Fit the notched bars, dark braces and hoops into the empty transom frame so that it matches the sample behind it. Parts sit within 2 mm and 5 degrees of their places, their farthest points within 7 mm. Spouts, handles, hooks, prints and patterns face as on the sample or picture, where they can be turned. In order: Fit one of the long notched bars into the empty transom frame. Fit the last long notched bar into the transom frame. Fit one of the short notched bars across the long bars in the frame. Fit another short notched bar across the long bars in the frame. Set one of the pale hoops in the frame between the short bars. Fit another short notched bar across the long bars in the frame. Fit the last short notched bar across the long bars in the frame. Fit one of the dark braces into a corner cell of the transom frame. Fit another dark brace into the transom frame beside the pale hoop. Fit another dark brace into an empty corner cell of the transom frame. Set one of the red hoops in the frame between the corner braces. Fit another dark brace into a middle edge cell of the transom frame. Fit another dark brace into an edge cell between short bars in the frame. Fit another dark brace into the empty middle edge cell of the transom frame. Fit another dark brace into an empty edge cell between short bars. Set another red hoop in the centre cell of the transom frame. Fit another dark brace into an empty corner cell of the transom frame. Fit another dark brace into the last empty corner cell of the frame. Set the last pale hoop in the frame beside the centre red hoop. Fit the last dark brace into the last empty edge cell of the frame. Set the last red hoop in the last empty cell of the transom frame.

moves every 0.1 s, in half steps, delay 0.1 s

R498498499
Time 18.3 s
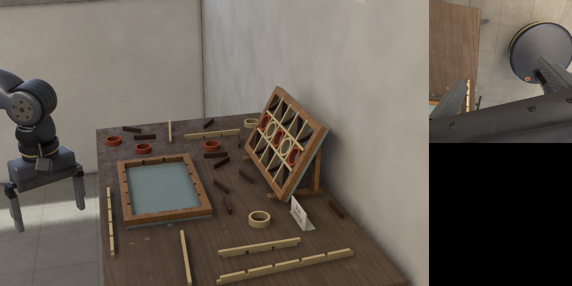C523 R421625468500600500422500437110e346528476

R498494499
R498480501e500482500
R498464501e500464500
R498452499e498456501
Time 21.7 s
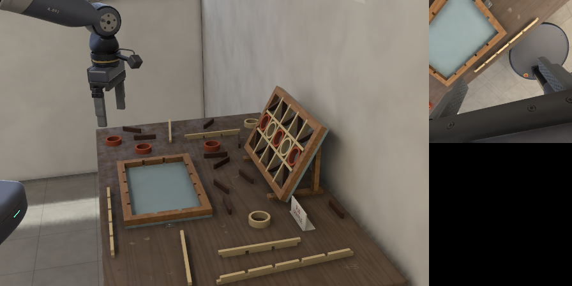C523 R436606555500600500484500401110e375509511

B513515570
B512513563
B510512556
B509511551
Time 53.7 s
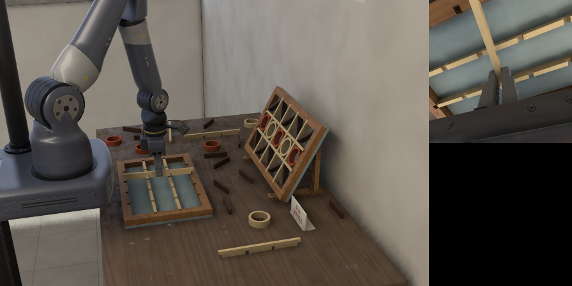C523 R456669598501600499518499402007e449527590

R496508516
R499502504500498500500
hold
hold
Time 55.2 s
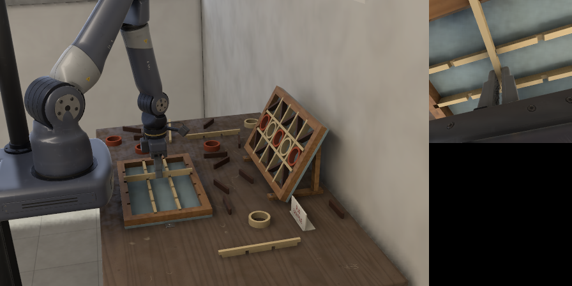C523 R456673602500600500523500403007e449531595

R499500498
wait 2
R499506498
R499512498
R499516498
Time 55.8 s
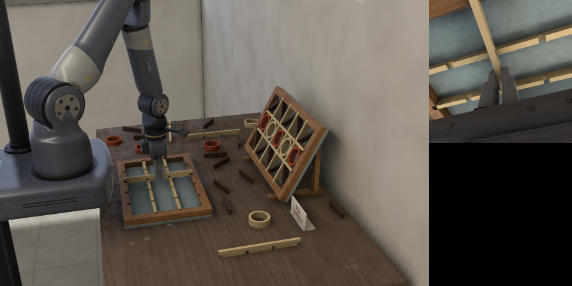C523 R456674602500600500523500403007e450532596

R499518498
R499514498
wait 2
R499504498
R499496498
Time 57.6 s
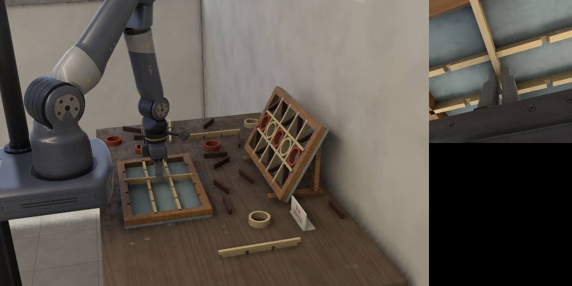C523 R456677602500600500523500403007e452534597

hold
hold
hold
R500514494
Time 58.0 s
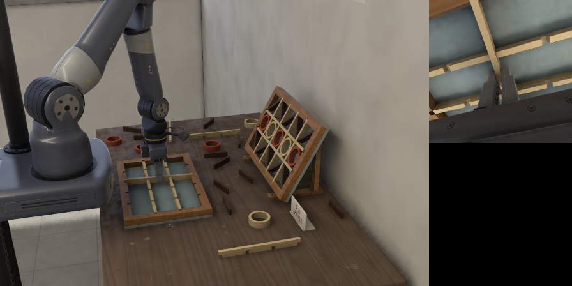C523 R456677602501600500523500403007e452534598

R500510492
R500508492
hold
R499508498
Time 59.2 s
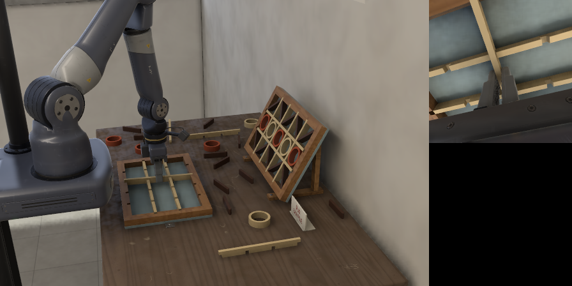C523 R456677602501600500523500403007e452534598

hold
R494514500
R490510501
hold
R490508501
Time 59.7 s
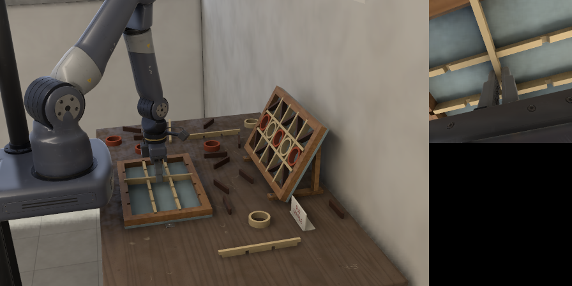C523 R456677602501600500523500403007e451534598

R490508494
R493508490
R501508489501500502500
R508508491
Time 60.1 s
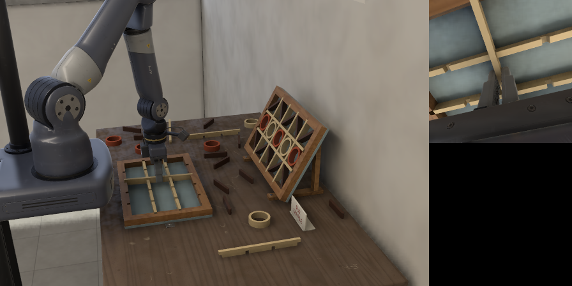C523 R456677602501600501523500403007e452534597

R509508493
hold
R506508500
R505508505
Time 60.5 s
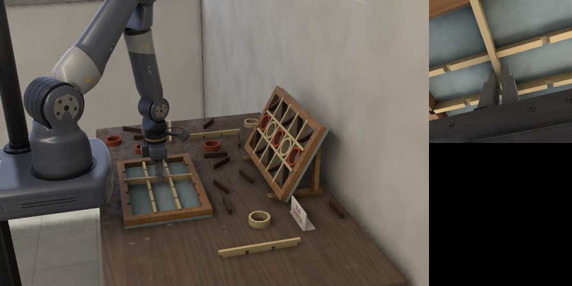C523 R456677602500600501523501403007e452534597

R503510503
R499512498
R499514496
R499518496
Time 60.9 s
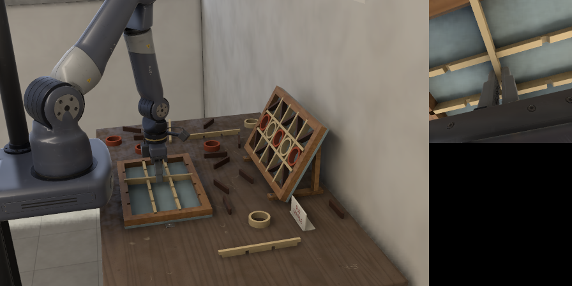C523 R456677602500600500523500403007e452534597

hold
hold
R505514495
R508510491
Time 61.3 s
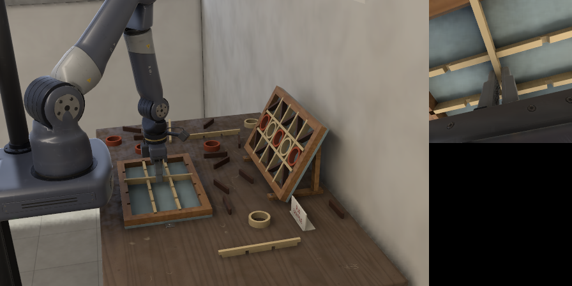C523 R456677602500600501523500403007e452535597

R510510491
R509510493
R506510500
R504510507
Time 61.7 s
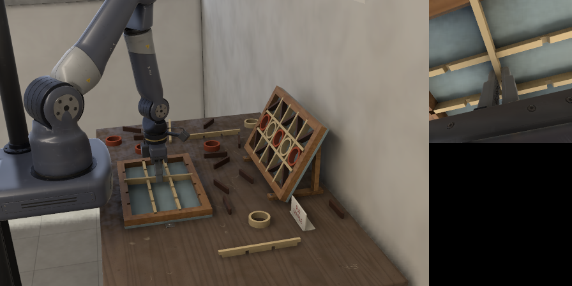C523 R456677602500600501523501403007e453535597

R497510505
R490510503
R490510503
R490510501
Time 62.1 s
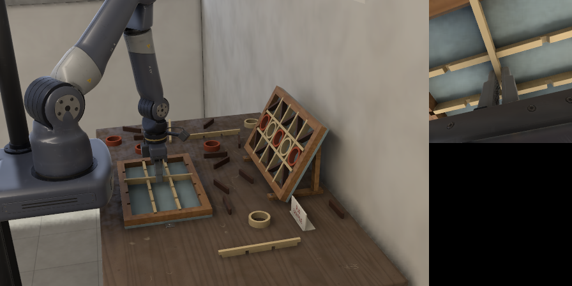C523 R456677602500600500523500403007e452534598

R492510494
R493510490
R496510493
R499512496
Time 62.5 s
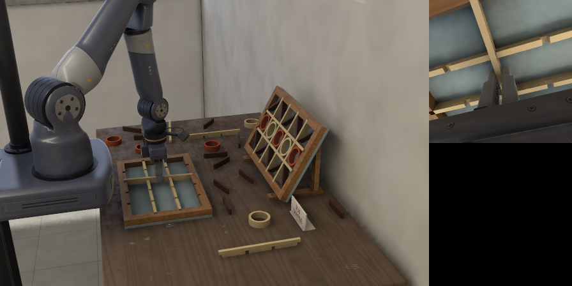C523 R456677602501600501523501403007e452534597

R499514498
R499516498
R499518498
hold
hold
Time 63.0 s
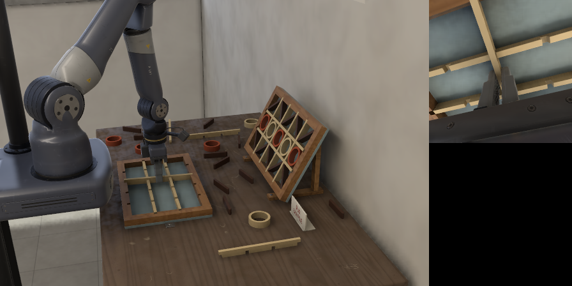C523 R456677602501600501523500403007e452535597

R503514503
R506512507
R507510509
R506510507
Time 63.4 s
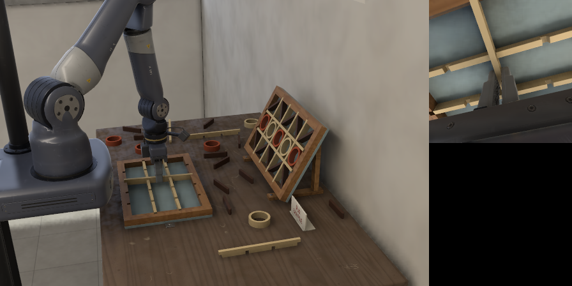C523 R456677602500600500523500403007e452535598

R508510500
R508510491
R501510489
R494510487
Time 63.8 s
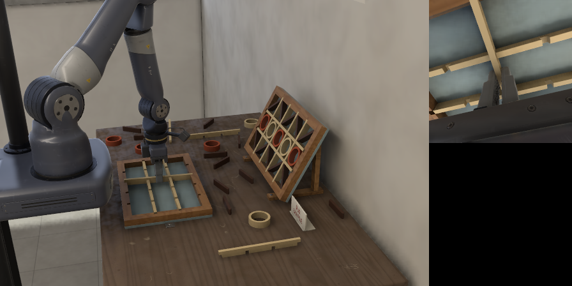C523 R456677602500600501523501403007e452535597

R492510488
R493510490
R491510496
R490510503
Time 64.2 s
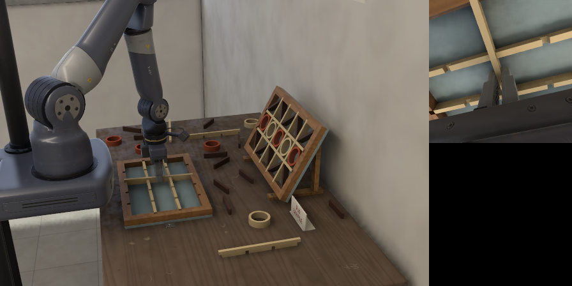C523 R456677602501600501523501403007e452534597

R494510502
R499512498
R499514496
R499516496
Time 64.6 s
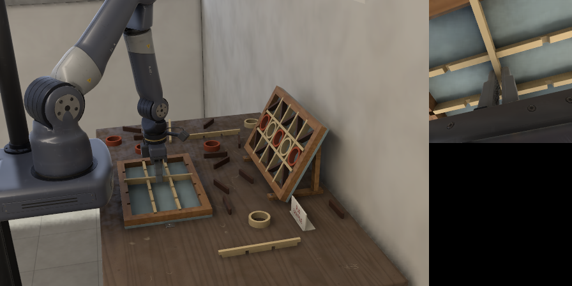C523 R456677602501600501523500403007e452535598

hold
hold
R495514491
R492512488
R492512486
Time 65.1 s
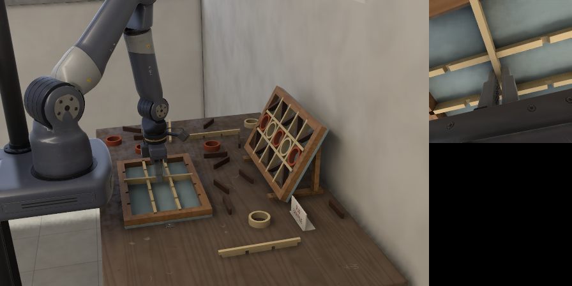C523 R456677602501600501523501403007e452535597

R492512488
R491512496
R491512505
R498512507
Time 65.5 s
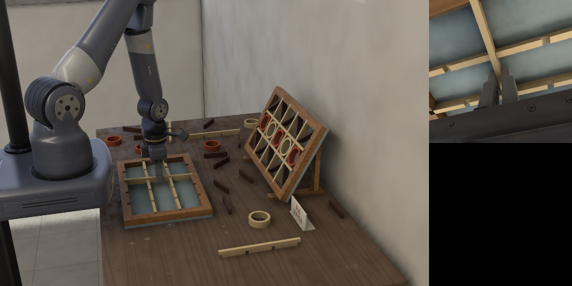C523 R456677602501600501523501403007e452535597

R504512507
R507510509
R506510507
R508510498
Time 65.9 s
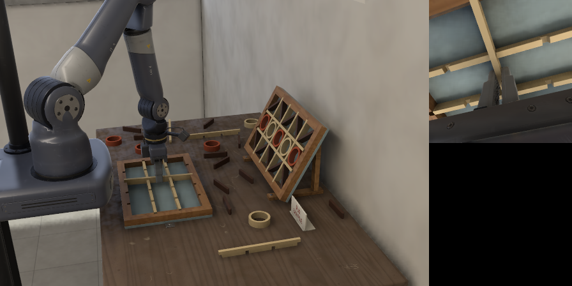C523 R456677602500600499523499403007e452535598

R508510491
R504510493
R499512498
R498514499
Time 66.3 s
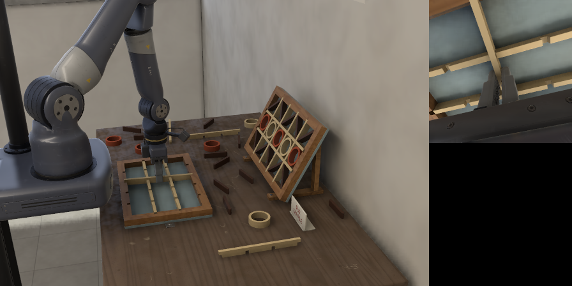C523 R456677602500600501523501403007e453535597

R499516498
hold
hold
R499514498
hold
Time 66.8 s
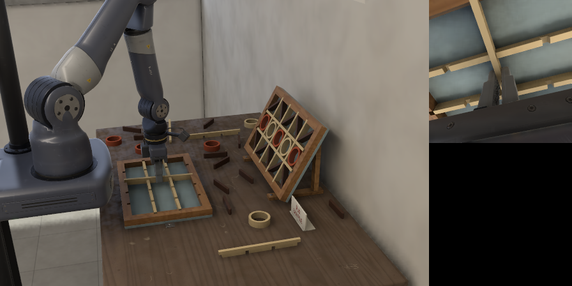C523 R456677602500600500523500403007e452535597

R499518498
R499524498
hold
hold
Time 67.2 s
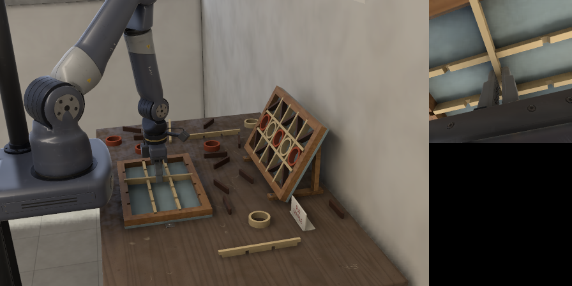C523 R456677602501600501523500403008e452535598

hold
R499510498500500500513
R499502496
R499500496
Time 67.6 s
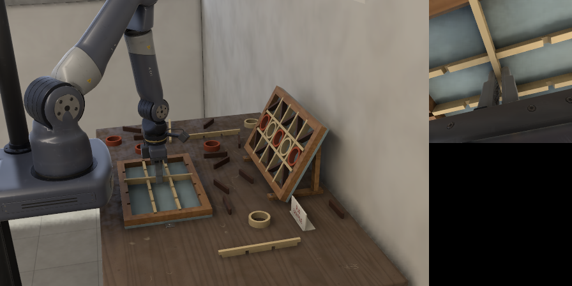C523 R456678602501600500523500403008e452535598

R499496498
hold
hold
hold
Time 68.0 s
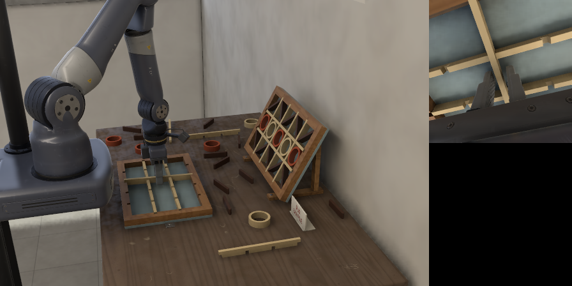C523 R456678602501600500523500403020e452535598

hold
R499482498
R499466498
R497464497
R497472497
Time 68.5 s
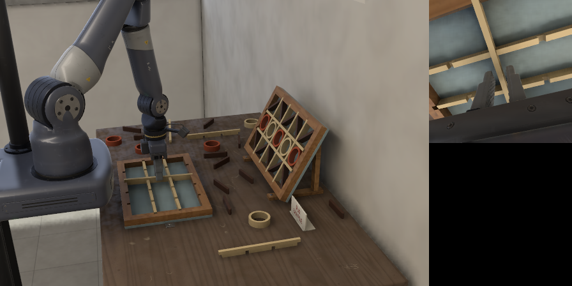C523 R456673602501600501523500403020e450532596

R499484498
hold
hold
hold
R499500498500500500480
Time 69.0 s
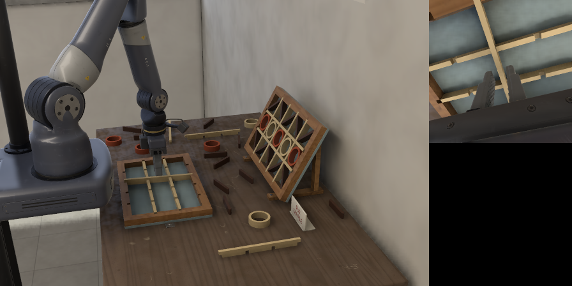C523 R455670601501600500523500403020e448528593

hold
hold
hold
hold
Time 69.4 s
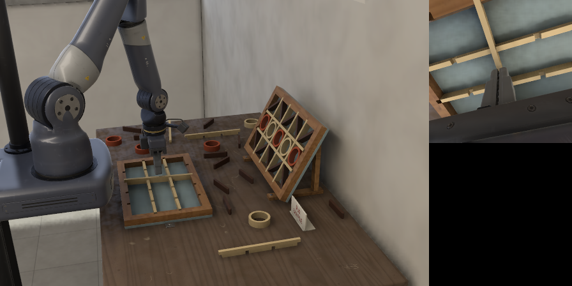C523 R455670601501600500523500403000e448528593

hold
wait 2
R499504498
R499510498
R500512500
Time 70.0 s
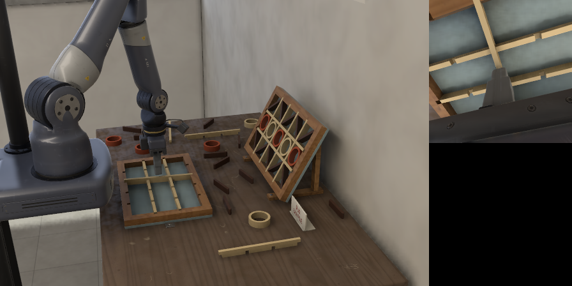C523 R455671601501600500523500403000e448529593

R500512500
R499512498
R499510498
hold
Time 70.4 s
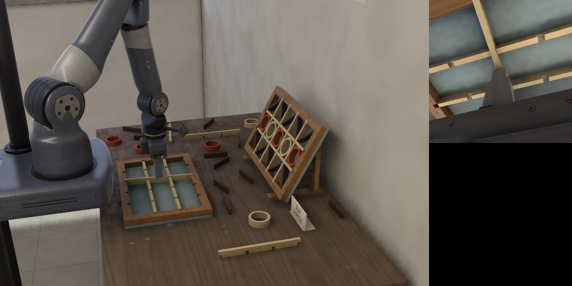C523 R456673602501600500523500403000e449531595

R499510498
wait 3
R499512498
R499516498
R499520498
hold
hold
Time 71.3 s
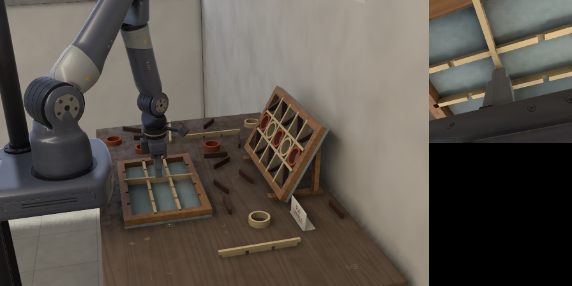C523 R456673602500600500523500403000e450531595

R499516498
R501510496
R502510493
R504510493
R505510495
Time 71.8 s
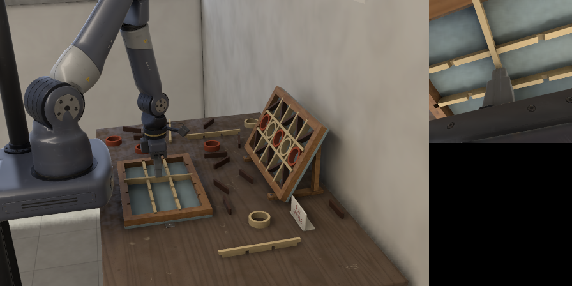C523 R456673602500600501523501403000e450531595

R506510498
R504510501
R501510504
R499510504
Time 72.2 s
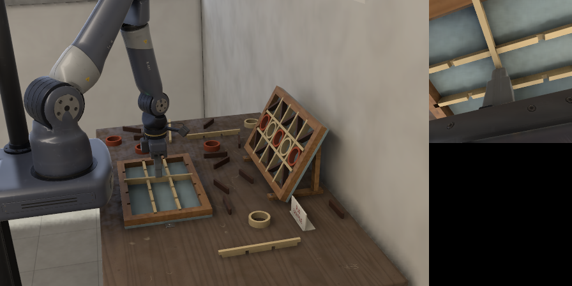C523 R456673602500600500523500403000e450531595

R497510503
R494510500
R493510496502500499500
R496510493
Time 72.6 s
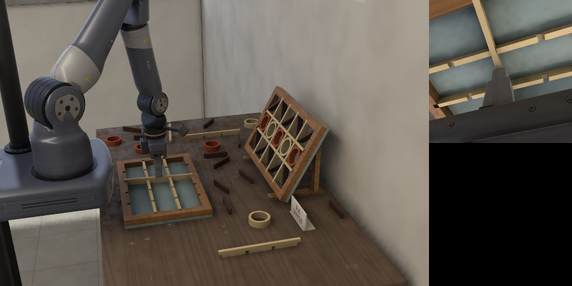C523 R456673602501600500523500403000e449531595

R497510490
R501510489
R504510493
R505510496
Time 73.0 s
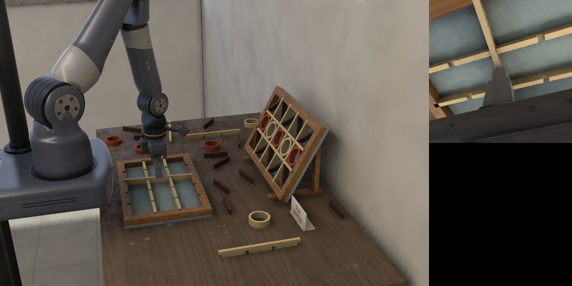C523 R456673602500600501523501403000e450531595

R506510498
R504510499
R499512498
R499516498
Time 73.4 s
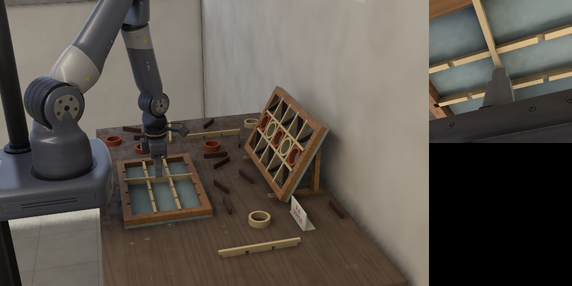C523 R456673602500600501523501403000e450531595

R499520496
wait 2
R499518496
R499516498
R499520498
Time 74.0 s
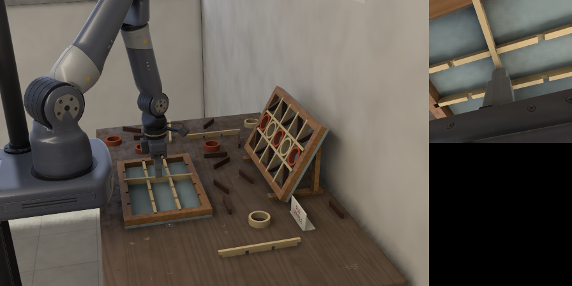C523 R456673602500600501523501403000e450531595

R499524498
R499526498
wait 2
R499518498
R501512496
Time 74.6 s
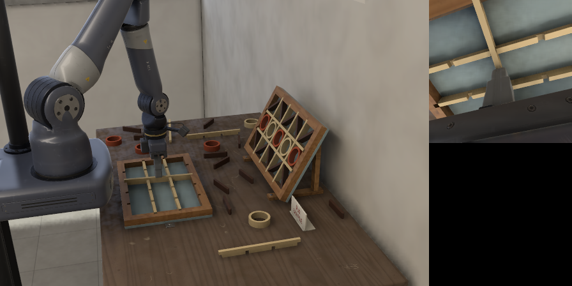C523 R456673602500600501523501403000e450531595

R502510493
R504510493
R505510495
R506510498
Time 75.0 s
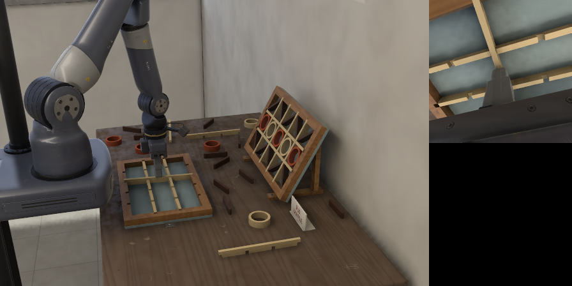C523 R456673602500600501523501403000e450531595

R505510503
R501510504
R499510504
R495510504
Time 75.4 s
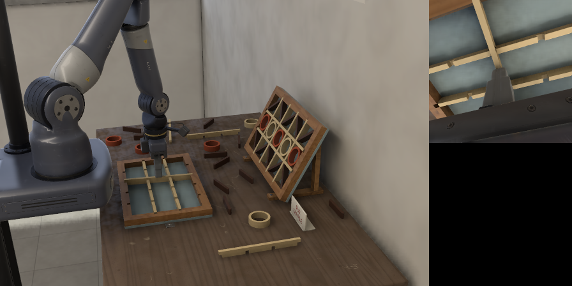C523 R456673602500600500523500403000e450531595

R494510500
R493510496
R495510491
R497510490
